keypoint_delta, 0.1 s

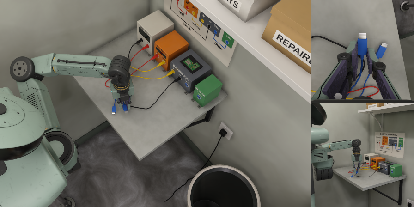R -98 1133 659, 1 100 0, -96 1 -29, 15. Base. Camera 1196, 2 86 50, 100 -3 0

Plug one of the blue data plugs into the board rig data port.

R528481509481500499513500499
